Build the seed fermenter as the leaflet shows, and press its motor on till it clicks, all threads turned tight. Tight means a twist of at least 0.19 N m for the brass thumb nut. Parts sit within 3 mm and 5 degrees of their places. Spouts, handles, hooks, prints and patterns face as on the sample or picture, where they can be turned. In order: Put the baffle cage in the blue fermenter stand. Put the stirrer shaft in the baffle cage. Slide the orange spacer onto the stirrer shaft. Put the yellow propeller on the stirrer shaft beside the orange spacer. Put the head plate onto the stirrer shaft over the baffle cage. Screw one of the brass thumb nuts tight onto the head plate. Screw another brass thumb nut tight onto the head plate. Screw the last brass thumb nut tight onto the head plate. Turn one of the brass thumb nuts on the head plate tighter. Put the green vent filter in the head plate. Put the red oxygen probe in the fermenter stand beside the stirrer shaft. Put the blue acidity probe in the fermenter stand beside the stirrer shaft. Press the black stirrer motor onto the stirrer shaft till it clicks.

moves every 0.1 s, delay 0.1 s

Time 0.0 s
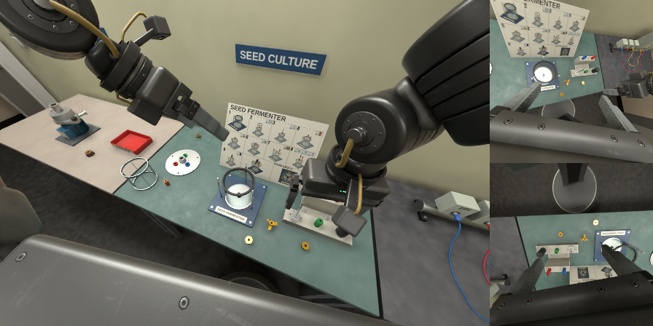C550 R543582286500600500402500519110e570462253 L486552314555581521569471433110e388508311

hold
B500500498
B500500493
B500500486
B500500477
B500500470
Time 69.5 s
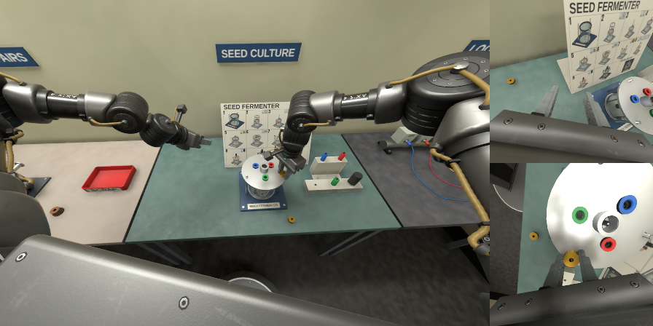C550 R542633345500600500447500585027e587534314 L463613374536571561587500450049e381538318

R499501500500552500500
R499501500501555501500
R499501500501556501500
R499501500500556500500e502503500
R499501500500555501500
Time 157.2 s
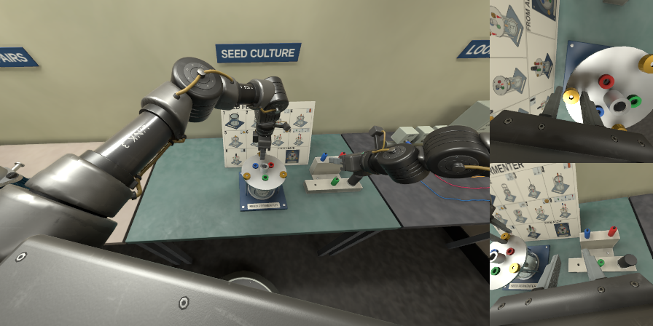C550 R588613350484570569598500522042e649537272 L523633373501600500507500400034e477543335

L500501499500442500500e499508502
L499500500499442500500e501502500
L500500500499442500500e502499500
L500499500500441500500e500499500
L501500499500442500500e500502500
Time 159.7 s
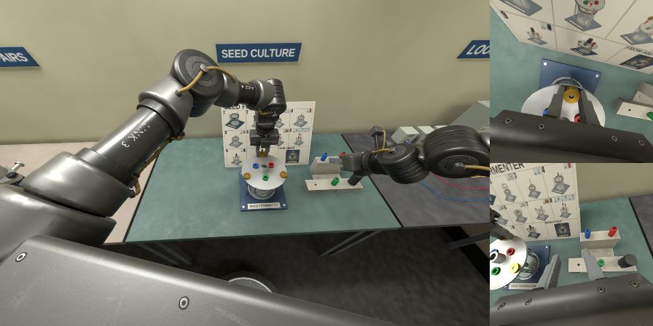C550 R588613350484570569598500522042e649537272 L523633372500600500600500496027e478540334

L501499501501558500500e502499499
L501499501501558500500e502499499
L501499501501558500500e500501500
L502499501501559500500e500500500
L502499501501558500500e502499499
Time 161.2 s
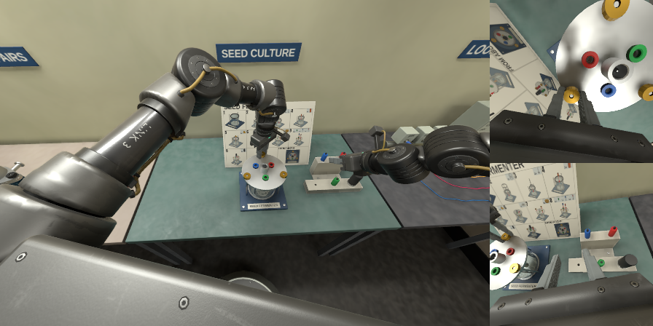C550 R588613350484570569598500522042e650537272 L523634373500600500438500421030e479539334

L501499499500443499500
L500500500499442500500
L499500500500444500500
L500500500500443500500
L499500499500444500500e499507500
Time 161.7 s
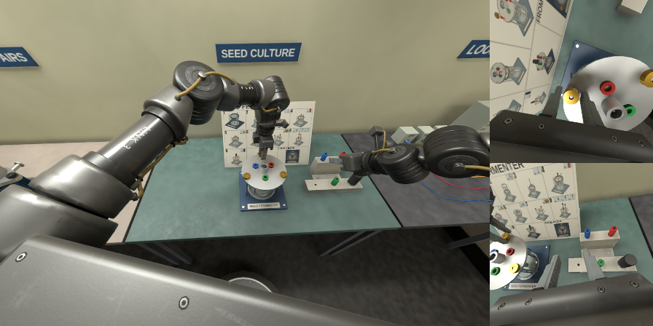C550 R588613350484570569598500522042e649537272 L523633373500600500524500403035e478545335

L500500499500444500500e500502500
L500500500500444500500e499498501
L500500500500443500500
L499500500500443500500e499501501
L500500500500443500500e500499501
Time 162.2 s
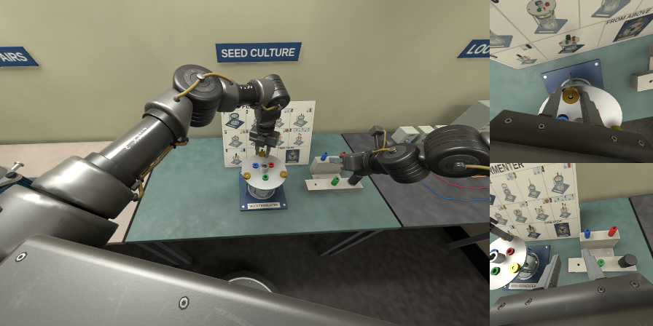C550 R588612350484570569598500522042e649537272 L523633373500600500595500469035e477546335

L500499500500444500500e500498501
L500500499500444500500e500499500
L500500500500443500500e499498501
L500500500500444500500
L500499500500443500500e500501501
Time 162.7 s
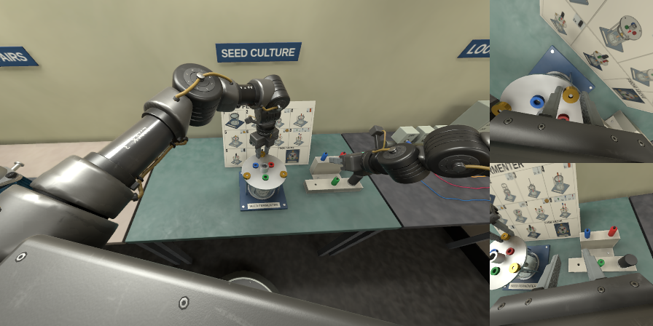C550 R588612350484570569598500522042e649537272 L523633373500600500577500564035e477546335

L499500500500443500500e500500500
L499499500500444500500e500497500
L500500499500443500500e500501501
L500500500500443499500e499499499
L500501500500443499500e498500501
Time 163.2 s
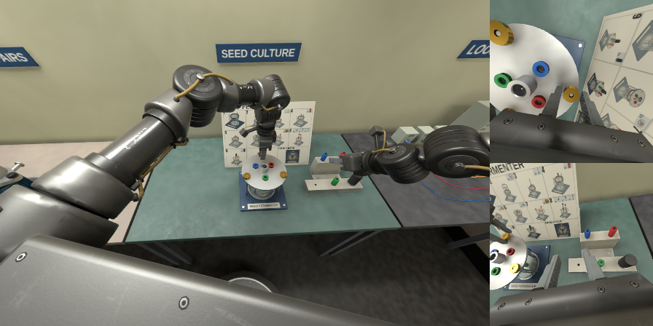C550 R588613350484570569598500522042e649537272 L523633373500600501486499599035e477547335

L499500500500444500500e500499500
L500500500499451500488e501500501
L500499500500488500500
L500499500500529500500
L500500499500552500500
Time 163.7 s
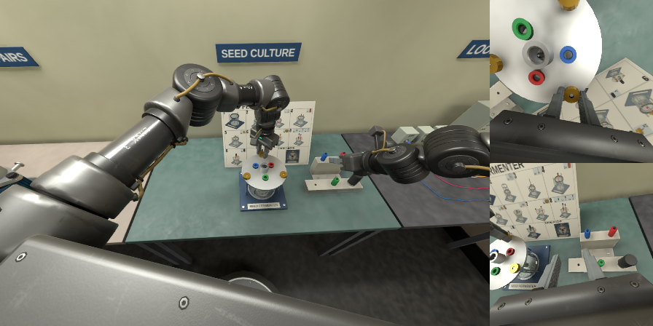C550 R588613350484570569598500522042e649537272 L523633373500600500432500574027e477546335

L500500499500557500500e501484498
L500500500500557500500
L500500500500557500500e502491498
L500500500500556500500e500500500
L500500500501555500500e500500500
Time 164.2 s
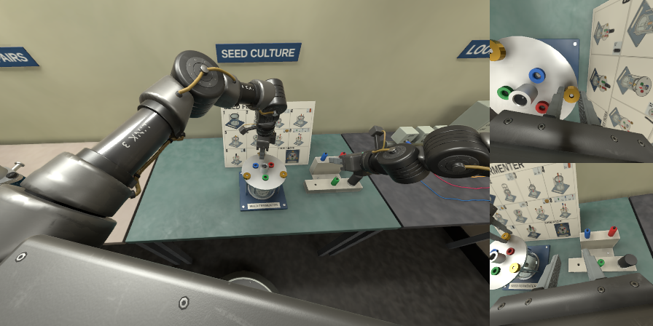C550 R588613350484570569598500522042e649537272 L523633373501600500526500597027e478540334

L500500501501556500500e500500500
L500500501501557500500e500501500
L500500501501557500500e500500500
L500500501501556500500e500500500
L500500502501556500500e500500500
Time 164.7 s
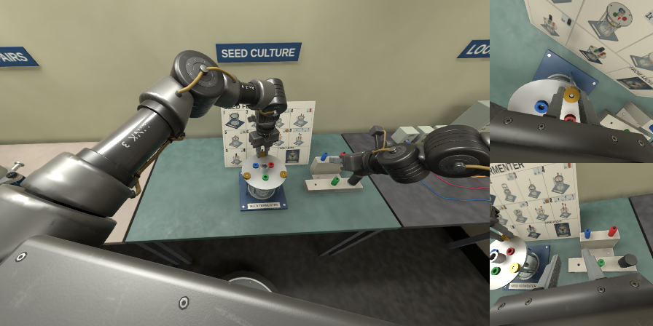C550 R588612350484570569598500522042e649537272 L523633372500600500598500521027e478540334

L501500502501557500500e500500500
L501500502501557500500e500499500
L501500500500558500500e500499500
L501500500500558500500e500500500
L500500500500558500500e500501500
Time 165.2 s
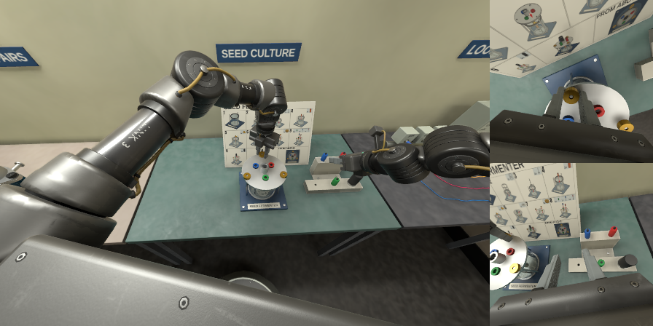C550 R588613350484570569598500522042e649537272 L523634373500600500571500429029e478540334

L500500499500559500500e500501500
L500500499500554500500
L500500500500536500500
hold
L499499500500504500500
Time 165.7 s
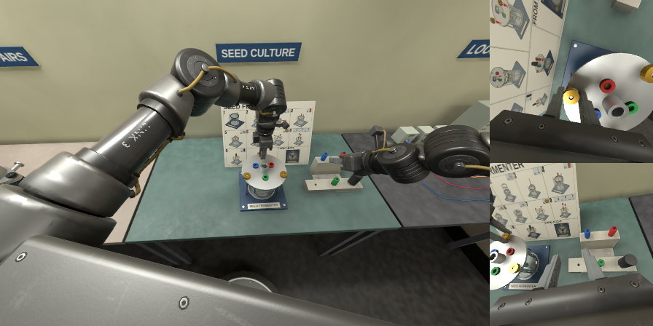C550 R588612350484570569598500522042e649537272 L523633373500600500507500400027e478539334

hold
hold
L500499500500507500490e500506501
L500499500500512500500
L499499500500510500500
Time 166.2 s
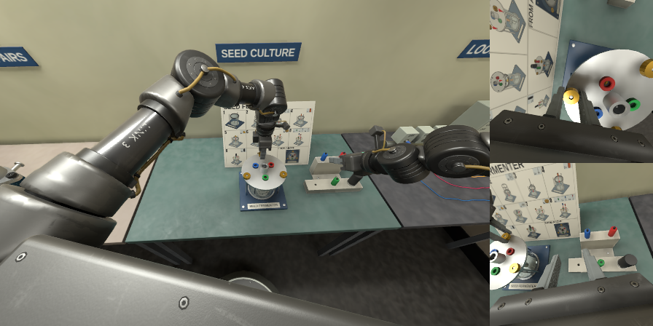C550 R588613350484570569598500522042e649537272 L523634373500600500500500400027e478540334

hold
hold
hold
hold
L499499500500502500516
hold
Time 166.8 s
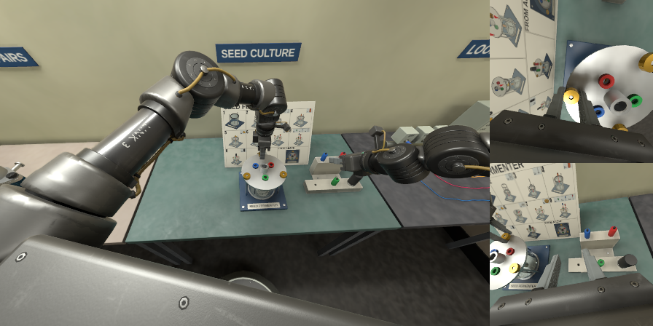C550 R588613350484570569598500522042e649537272 L523634372500600500495500400027e478540334

hold
L500500500
R497500500499500500515 L500497500
R493501500497500499500 L500492500
R484502499493499498500 L499485500501499499500
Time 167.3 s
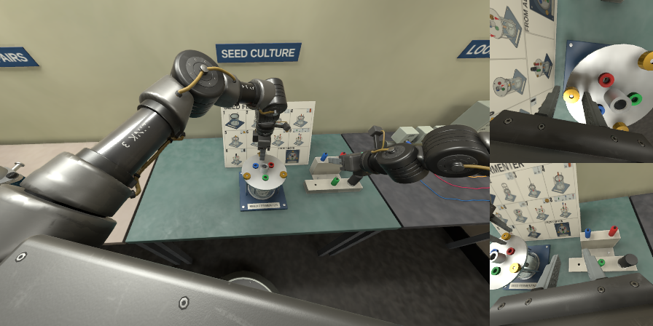C550 R587613350484571569598500522051e649537272 L523633373500600500493500400043e478540334

R474504498489500497500e470477533 L496481501502496497500
R466504498486500497500e459473540 L490482503503492494500
R460505498483500496500 L482485505504488492500
R458506497482500496500 L477488506505486490500
R458507497482500496500 L475490507505485489500
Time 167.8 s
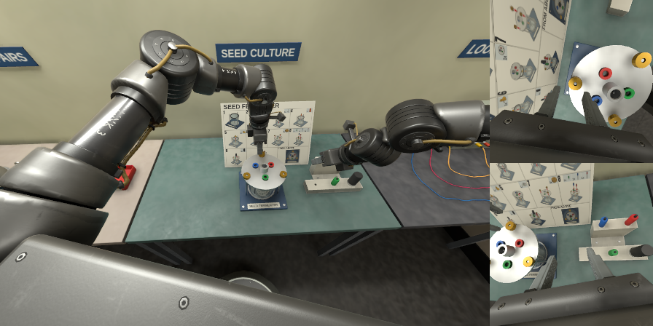C550 R572615349488585551597500523057e633527289 L518624374508599506507505400043e466533337

R460507496482500496500 L475492507505485489500
R461507496482500496500 L475492506505485489500
R463508496482500496500 L474493506505486489500
R464510496482500496500e447501523 L473493507505486490500
R467511496482500496500 L472494508505485490500
